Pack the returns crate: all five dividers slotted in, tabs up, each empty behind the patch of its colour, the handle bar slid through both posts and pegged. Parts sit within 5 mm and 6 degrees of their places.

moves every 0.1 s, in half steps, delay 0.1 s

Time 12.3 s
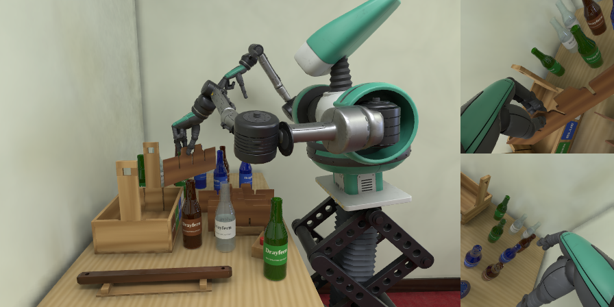C513 R499513589500600500400500497096t515488623i523606624m506606625r490540566l479539560e573529610 L457555495491599489588503452000t515461624i524447626m506447625r490457556l478458551e510529410

L455506444500464500500
L456510447500464500500
L454516451500466500500
L453522450500466500500
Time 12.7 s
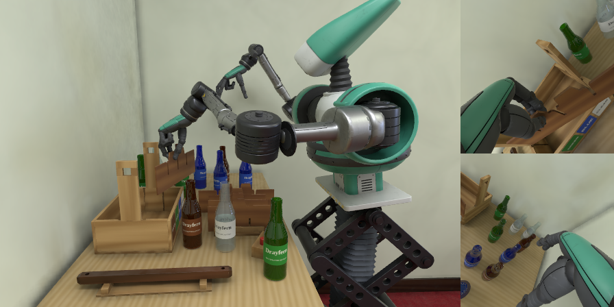C513 R499513589500600500400500497096t515488623i523606624m506606625r490540566l479539560e573529610 L448557484494599487597503474000t515461624i524447626m506447625r490457556l478458551e510529408

L456524453501466503500
L461524457501466503500
L473522470499474502500
L485516484500484500500
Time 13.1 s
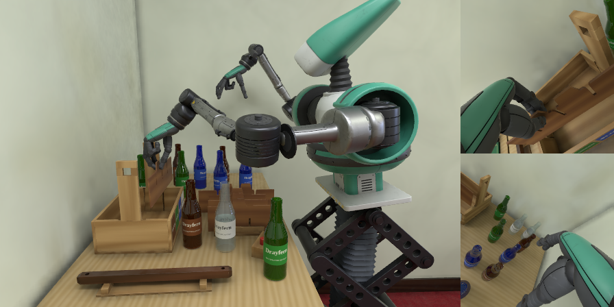C513 R499513589500600500400500497096t515488623i523606624m506606625r490540566l479539560e573529610 L439563474496599487600504501000t515461624i524447626m506447625r490457556l478458551e510531409

L494508493
hold
L502498501499500502500
hold
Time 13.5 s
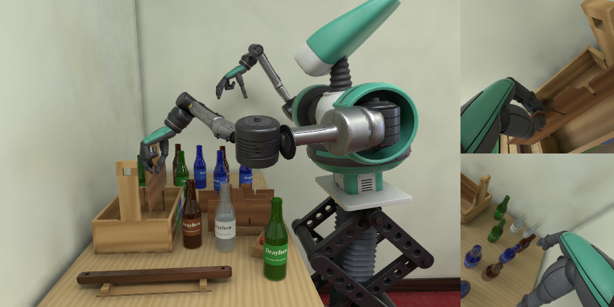C513 R499513589500600500400500497096t515488623i523606624m506606625r490540566l479539560e573529610 L438564473496599487600504504000t515461624i524447626m506447625r490457556l478458551e510532409

hold
L494502500504502501500
L485504499507502505500
L482504497509502505500
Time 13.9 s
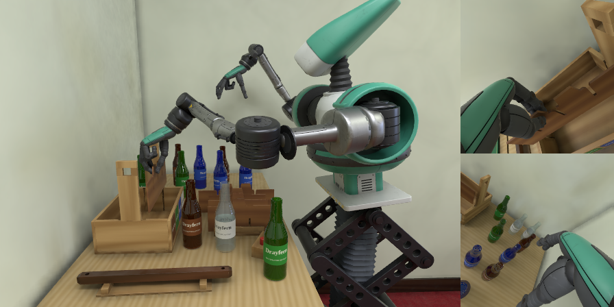C513 R499513589500600500400500497096t515488623i523606624m506606625r490540566l479539560e573529610 L436565473495599489600506503000t515461624i524447626m506447625r490457556l478458551e510533408

L484502498509502504500
L490504498
L498508499504500501500
L500512500
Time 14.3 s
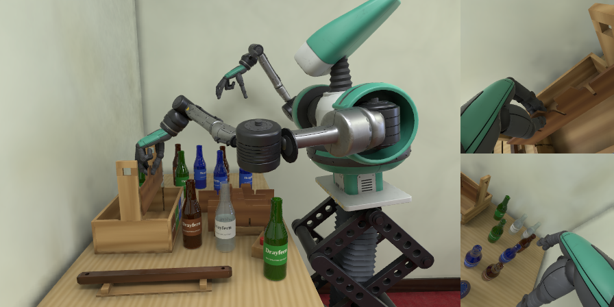C513 R499513589500600500400500497096t515488623i523606624m506606625r490540566l479539560e573529610 L434566473493600493600507502000t515461624i524447626m506447625r490457556l478458551e511534408

L500514500e501500496
L501514498
L501512496
hold
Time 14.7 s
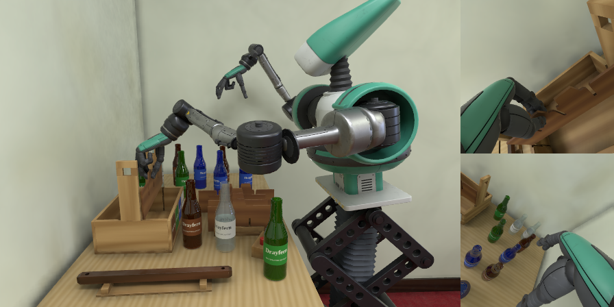C513 R499513589500600500400500497096t515488623i523606624m506606625r490540566l479539560e573529610 L434569473493600494600508503000t515461624i524447626m506447625r490457556l478458551e511535406

hold
hold
L501500498
L501502496499500497500
L501504496496500499500t501485494m500506497
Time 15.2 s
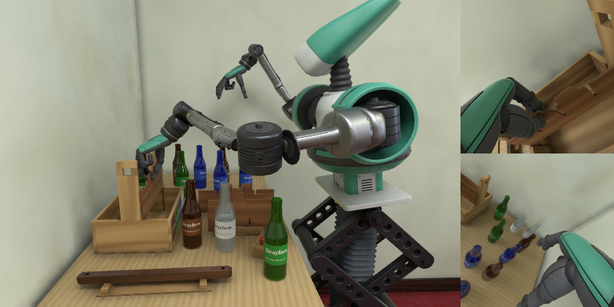C513 R499513589500600500400500497096t515488623i523606624m506606625r490540566l479539560e573529610 L434570472493600494600507502000t515461624i524447626m506447625r490457556l478458551e511535406

L501504498
L499508502496500500500
L500512506494500500500
L501514509494500500500
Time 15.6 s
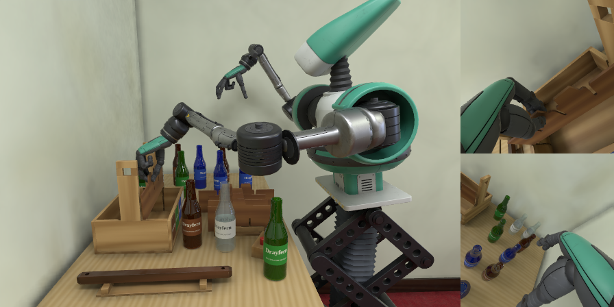C513 R499513589500600500400500497096t515488623i523606624m506606625r490540566l479539560e573529610 L434571472493599490600507502000t515461624i524447626m506447625r490457556l478458551e511535408

L500514506494500500500
L500510504
hold
hold
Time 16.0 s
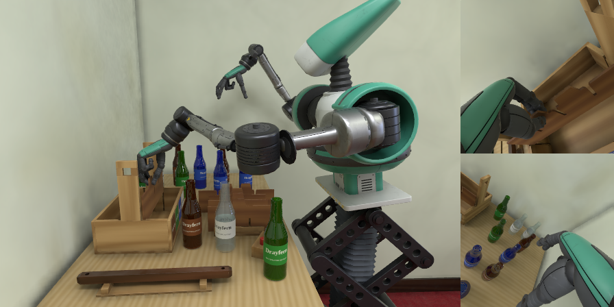C513 R499513589500600500400500497096t515488623i523606624m506606625r490540566l479539560e573529610 L434574474494599487600507502000t515461624i524447626m506447625r490457556l478458551e510536410

hold
L500524500
L500550500502500501500
L500560500
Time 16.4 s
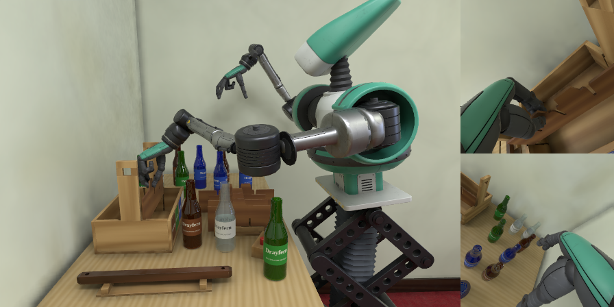C513 R499513589500600500400500497096t515488623i523606624m506606625r490540566l479539560e573529610 L434579474493599487600507502000t515461624i524447626m506447625r490457556l478458551e511538410

L500556500
L500548500
L500540500e502510501
L500528500
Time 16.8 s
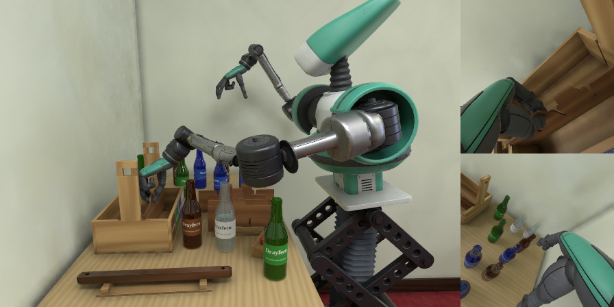C513 R499513589500600500400500497096t515488623i523606624m506606625r490540566l479539560e573529610 L434589474493599488600507502000t515461624i524447626m506447625r490457556l478458551e512542410

L501520498
hold
L500502500
hold
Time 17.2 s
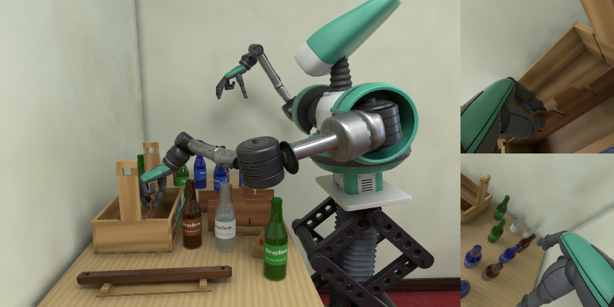C513 R499513589500600500400500497096t515488623i523606624m506606625r490540566l479539560e573529610 L434593474493599488600507502000t515461624i524447626m506447625r490457556l478458551e512543410

hold
Lt501489496i499507497m500504498
Lt500496499i500502499m500502499
L500498500t500501500i500499500m500499500
Lt500501500i499499500m500499500
Lt500502500i499498500m500498500
L500496500t500502500i500498500m500497500
L501484498t500505500i500493500m500494500r500501501l500501501
L503468499500502500500t500505500i500493500m500494500r500501502
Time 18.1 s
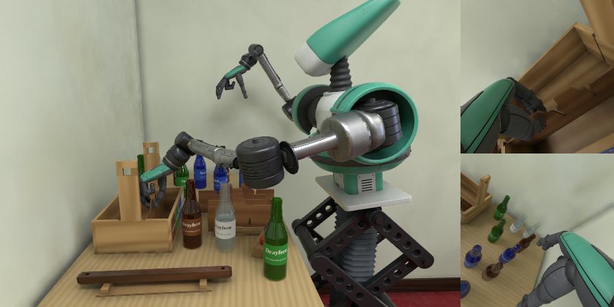C513 R499513589500600500400500497096t515488623i523606624m506606625r490540566l479539560e573529610 L434592474493599488600507502006t515465624i524444626m507443625r490457556l478458551e512543410

L506464502500508500500t500503500r500502506l501502505
L510466508501516498500r500501504l501501504
L518468515503526499500t500501500i500498500m500498500r500501507l501502503
L528466523503534499500l501501503
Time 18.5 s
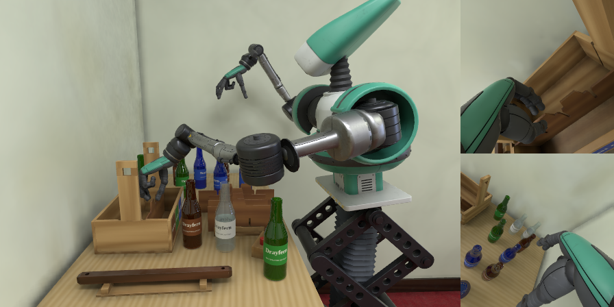C513 R499513589500600500400500497096t515488623i523606624m506606625r490540566l479539560e573529610 L435585475493599489600506493016t515468624i523438626m507438625r490459561l478461555e512541407

L536466529503538497500r500501503
L542468531503540497500r500500502e505484476
L546472532503540497500l500500501e505488481
L546474532501538496500e506494485
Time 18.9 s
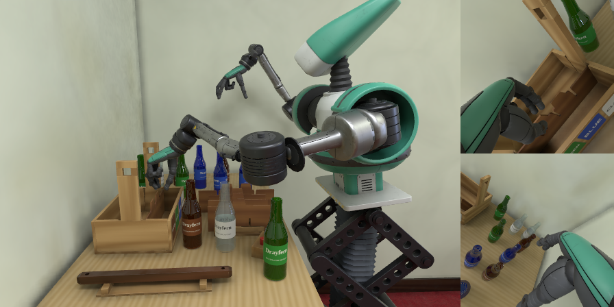C513 R499513589500600500400500497096t515488623i523606624m506606625r490540566l479539560e573529610 L443578481491599493594506466018t515469624i523436626m507437625r490460566l479462558e513538402

L548480531501538496500l500499501e505498487
L551486530503538497500e506498485
L553492529503538497500
L558498528501538496500
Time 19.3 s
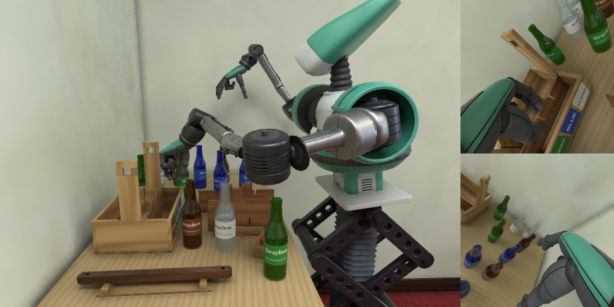C513 R499513589500600500400500497096t515488623i523606624m506606625r490540566l479539560e573529610 L454574488492600497580504440018t515469624i523436626m507437625r490460566l479461559e515538399

L560504529501538496500
L561506531501538496500
L562510534501538496500
L562512534500538496500
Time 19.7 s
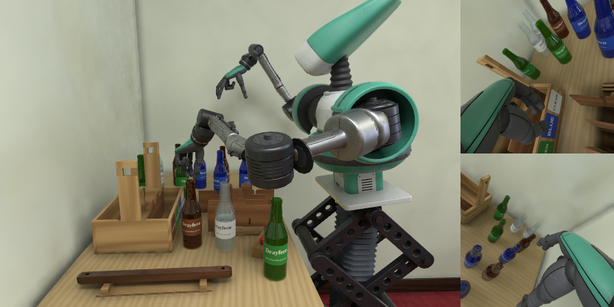C513 R499513589500600500400500497096t515488623i523606624m506606625r490540566l479539560e573529610 L467575495494600499560503420018t515469624i523436626m507437625r490460566l479461559e515540398

L562512534500538496500
L561514536500538496500
L561514536500538496500e494506515
L561514536500538496500e493506519
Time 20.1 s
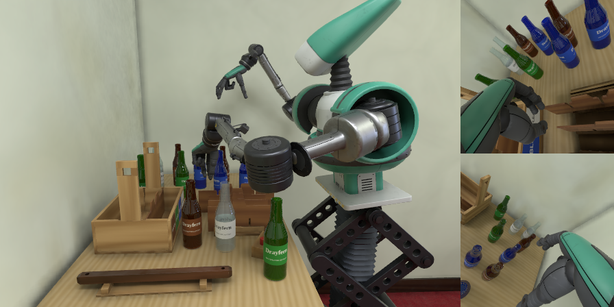C513 R499513589500600500400500497096t515488623i523606624m506606625r490540566l479539560e573529610 L479578502496600500539502408018t515469624i523436626m507437625r490460566l479461559e515542400

L558514535500538496500e494508521
L554514531500536496500
L539508521501526498500
L523506513501516498500
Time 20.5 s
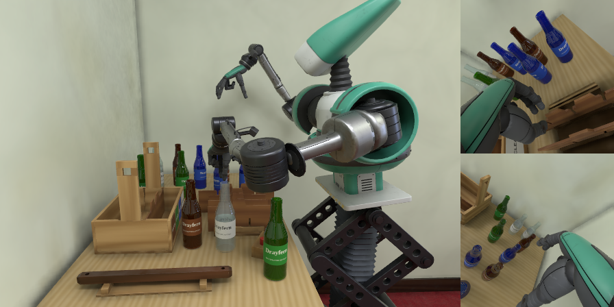C513 R499513589500600500400500497096t515488623i523606624m506606625r490540566l479539560e573529610 L492581510499600500509500400018t515469624i523436626m507437625r490460566l479461559e513544405

L511502506500508500500
hold
hold
L498510499501500498500
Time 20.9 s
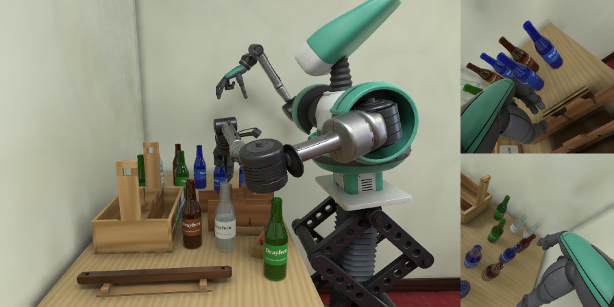C513 R499513589500600500400500497096t515488623i523606624m506606625r490540566l479539560e573529610 L494582511499600500504500400018t515469624i523436626m507437625r490460566l479461559e513544406

L499522497
L499536497
L498544499498500499500t500498500i500504500m500503500
L498540499t500496500i500506500m500505500
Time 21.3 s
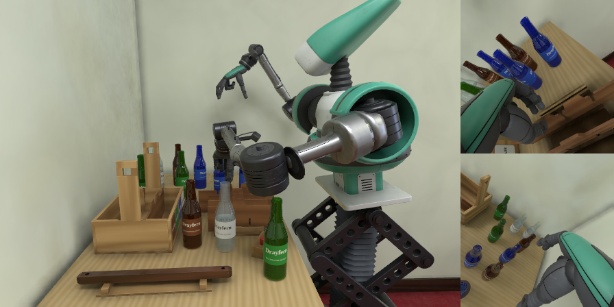C513 R499513589500600500400500497096t515488623i523606624m506606625r490540566l479539560e573529610 L494587511500600500504500400018t515469624i523437626m507437625r490460566l479461559e514548406

L500528500t500496500i500506499m500505500
L500514500t500496500i500507499m500505500
Lt500496500i500506500m500505500
Lt500496500m500505500
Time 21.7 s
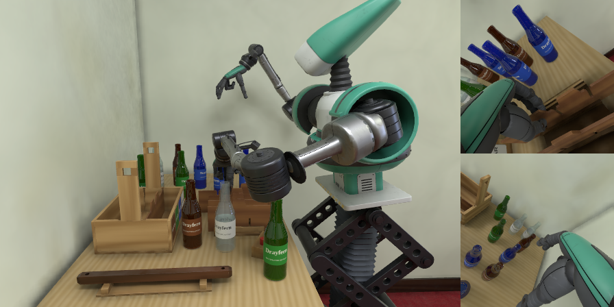C513 R499513589500600500400500497096t515488623i523606624m506606625r490540566l479539560e573529610 L494593511500600500503500400007t515465624i523444625m507442625r490460566l479461559e515549406

Lt500496500i500504500m500505500
Lt500497499i500502499m500501499
Lt501491497i499505498m499503498r500500498l500500499
Lt502485494i498507497m499505496r500500497l501500497
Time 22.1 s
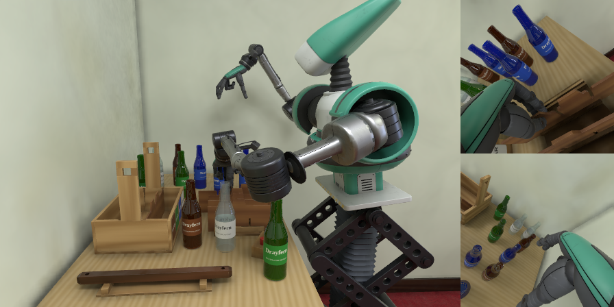C513 R499513589500600500400500497096t515488623i523606624m506606625r490540566l479539560e573529610 L494593511500600500503500400001t515463624i524447626m507446625r490460566l479461559e515549406

Lt502485494m499506497
Lt502485495i498509497m500507497r500500497l501499497
L501494498r500500497
L501488498i498509496l500500498
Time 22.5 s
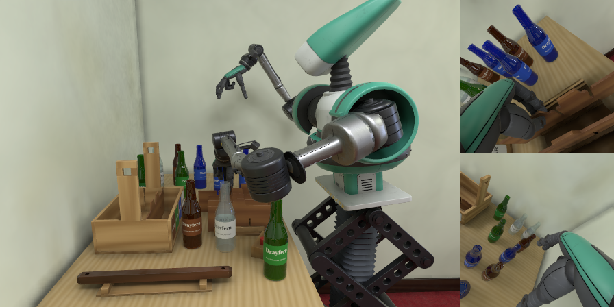C513 R499513589500600500400500497096t515488623i523606624m506606625r490540566l479539560e573529610 L494592511500600500503500400000t515462624i524448626m507447625r490460562l479460555e515549406

L500478500m499506497r500500497l500500498
L502466501
L502456501r500499497l500499498
L502460501
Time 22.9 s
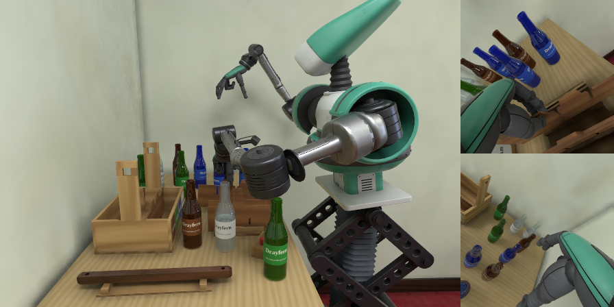C513 R499513589500600500400500497096t515488623i523606624m506606625r490540566l479539560e573529610 L494586511500600500504500400000t515462624i524448625m507447625r490459559l479460553e514547406

L500472500
L500486500t502484494r500499498l500499499
hold
hold
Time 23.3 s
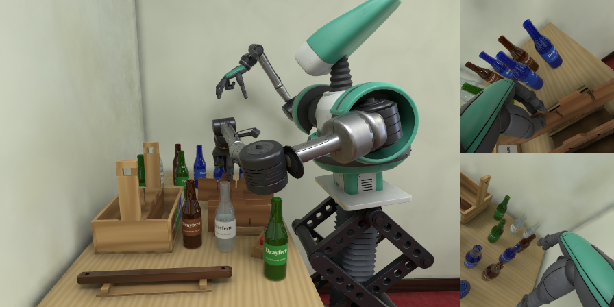C513 R499513589500600500400500497096t515488623i523606624m506606625r490540566l479539560e573529610 L494582511500600500504500400000t515462624i524448625m507447625r490458557l478459552e513545407

Lr499499499l500500499
L501496498
L501480498500494500500
L500458500500486500500e493474495
L498434499500480500500e491462495
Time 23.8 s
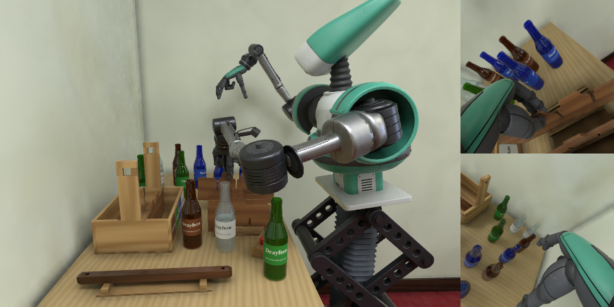C513 R499513589500600500400500497096t515488623i523606624m506606625r490540566l479539560e573529610 L494579511500600500507500400000t515462624i524448625m507447625r489457556l478458551e513543406

L499418497501474498500e493456497
L496404494501468498500
L493398491500466500500
L484400485500464500500
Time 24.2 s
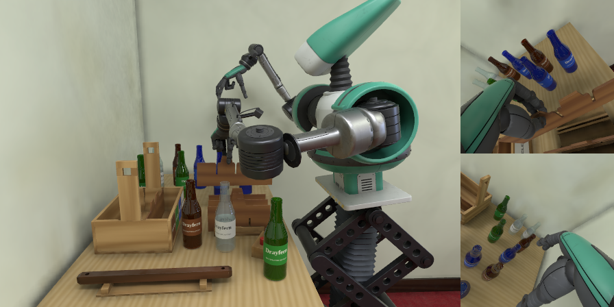C513 R499513589500600500400500497096t515488623i523606624m506606625r490540566l479539560e573529610 L493561510501600501527500404000t515462624i524448625m507447625r489457556l478458551e511532406

L476408478501464498500
L463434467501468498500
L452460456500472500500
L442476438500472500500
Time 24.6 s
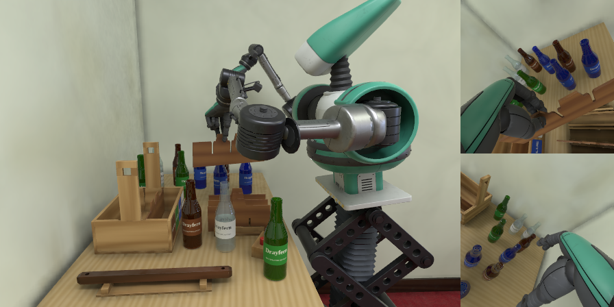C513 R499513589500600500400500497096t515488623i523606624m506606625r490540566l479539560e573529610 L488545506501600501548501412000t515462624i524448625m507447625r489457556l478458551e511526405

L436482425500470500500e518488453
L436480416500468500500e521486450
L441474413500468500500
L443470414500466500500
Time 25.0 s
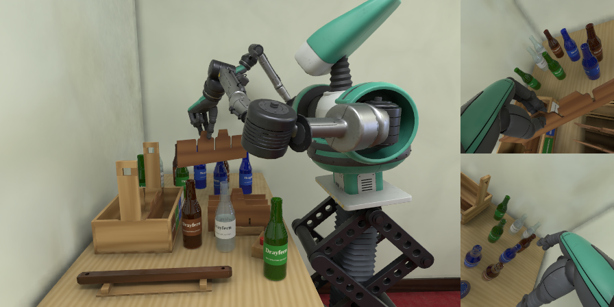C513 R499513589500600500400500497096t515488623i523606624m506606625r490540566l479539560e573529610 L475541490501600502566501425000t515462624i524448625m507447625r489457556l478458551e515523396

L445470413500466500500
L447466414500466500500
L447464414500464500500
L447464414500464500500
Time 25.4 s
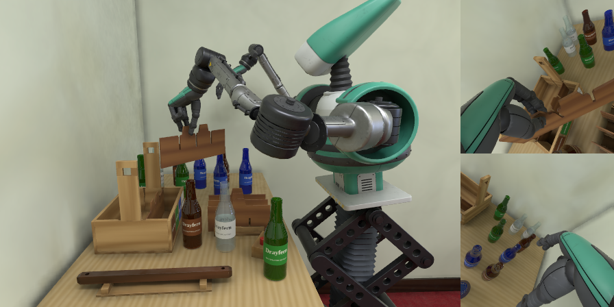C513 R499513589500600500400500497096t515488623i523606624m506606625r490540566l479539560e573529610 L463534471501600503583501444000t515462624i524448625m507447625r489457556l478458551e519521388

L446462417500464500500e512478485
L440456426502464501500e505470498
L435454435502464501500
L428450453500464500500
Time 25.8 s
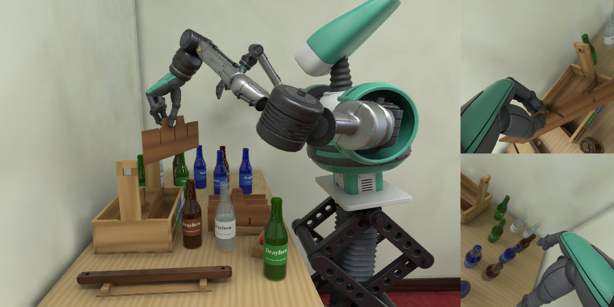C513 R499513589500600500400500497096t515488623i523606624m506606625r490540566l479539560e573529610 L451526454500600504595501469000t515462624i524448625m507447625r489457556l478458551e522516385

L423446477500464500500
L420444513499470502500
L424450544499478502500
L431464570499484502500
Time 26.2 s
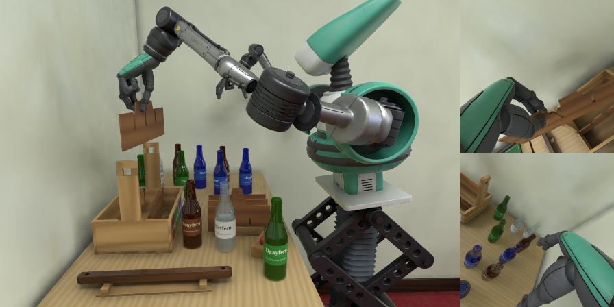C513 R499513588500600500400500497096t515488623i523606624m506606625r490540566l479539560e573529610 L433513449499600505600501496000t515462624i524448625m507447625r489457556l478458551e515505403

L437484581499490502500
L447520578499494502500
L456556567499494502500
L464584550499494502500
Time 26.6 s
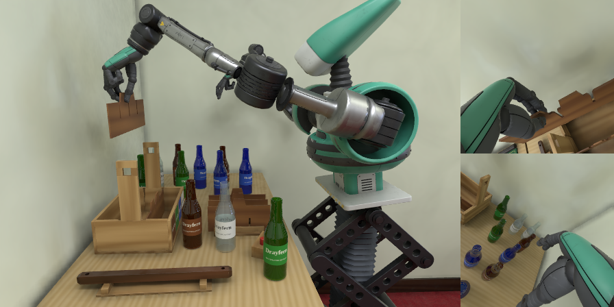C513 R499513589500600500400500497096t515488623i523606624m506606625r490540566l479539560e573529610 L420513464500600505600500503000t515462624i524448625m507447625r489457556l478458551e512502426

L473598537
L482604525499498502500e488550487
L489604517e490550477
L494606511e493554474
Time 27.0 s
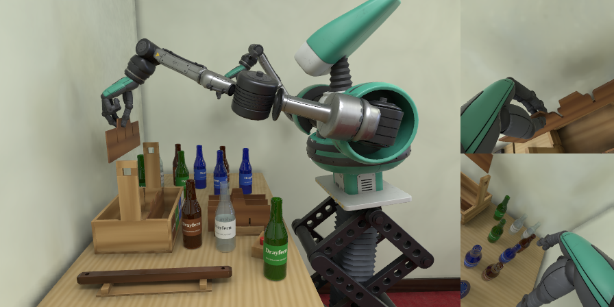C513 R499514589501600500400501497096t515488623i523606624m506606625r490540566l479539560e573529610 L415534471499600504600501506000t515462624i524448625m507447625r489457556l478458551e509512426

L496600509502500501500e496550477
L498592506e497546484
L499576504e498538489
L499562502
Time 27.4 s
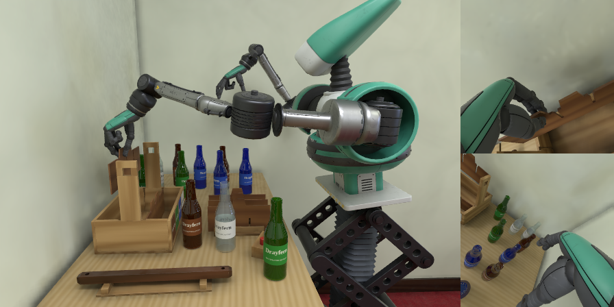C513 R499513589500600500400500497096t515488623i523606624m506606625r490540566l479539560e573529610 L414555473498600504600501506000t515462624i524448625m507447625r489457556l478458551e508522423

L500552500
L500528500
L502508501
hold
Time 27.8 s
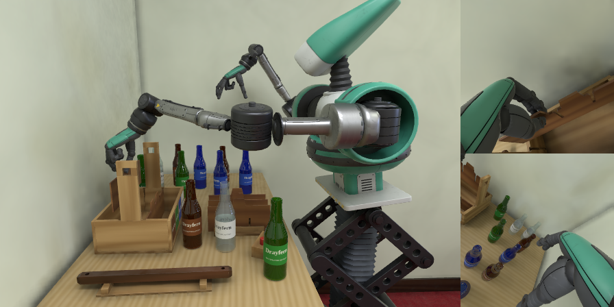C513 R499513589500600500400500497096t515488623i523606624m506606625r490540566l479539560e573529610 L413564473498600504600501506000t515462624i524448625m507447625r489457556l478458551e508525422

hold
L506500496504498501500
L513502494509496504500
L518504492511496504500
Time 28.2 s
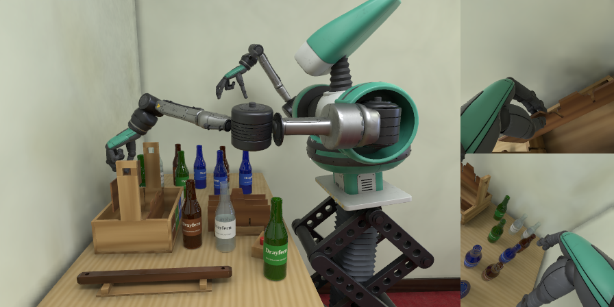C513 R499513589500600500400500497096t515488623i523606624m506606625r490540566l479539560e573529610 L414564473497600506600502507000t515462624i524448625m507447625r489457556l478458551e508526418

L517504494509498504500
L510504495
L504506500503500499500
L501510503t503484494m499505498
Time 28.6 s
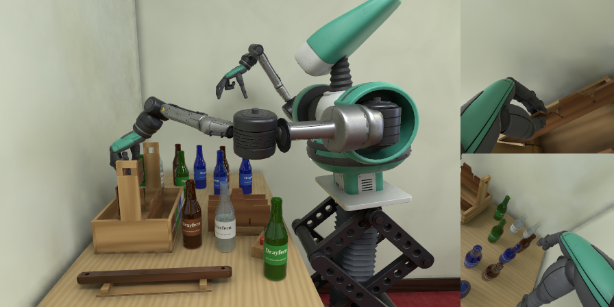C513 R499513588500600500400500497096t515488623i523606624m506606625r490540566l479539560e573529610 L417566472495599512600504509000t515462624i524448625m507447625r489457556l478458551e509529413

L500514500
L501516498
L500514496
hold
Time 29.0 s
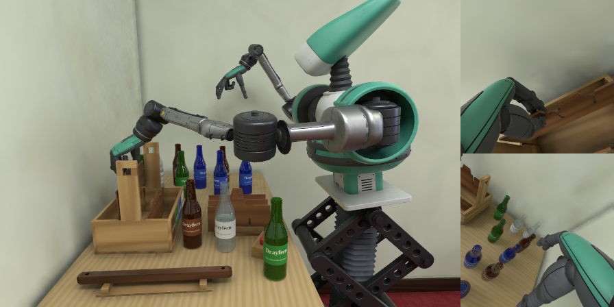C513 R499513589500600500400500497096t515488623i523606624m506606625r490540566l479539560e573529610 L417569472496599512600503509000t515461624i524448625m506447625r489457556l478458551e509530413

L501500498
hold
hold
L501502498497500501500
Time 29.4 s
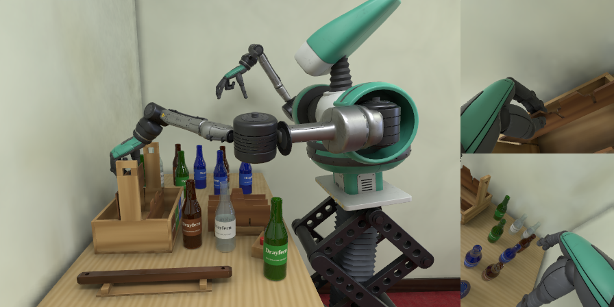C513 R499513589500600500400500497096t515488623i523606624m506606625r490540566l479539560e573529610 L417569471496599512600503509000t515461624i524448625m506447625r489457556l478458551e509530413

L501504498496498500500
L503504499496498500500
L502504501
L501508503496500500500
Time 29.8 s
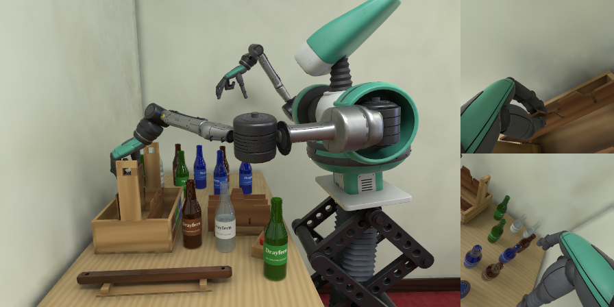C513 R499513589500600500400500497096t515488623i523606624m506606625r490540566l479539560e573529610 L417570471495599510599504509000t515461624i524448625m506446625r489457556l478458551e509530413

L500512504494500500500
L499514508494500500500
L499514508494500500500
hold
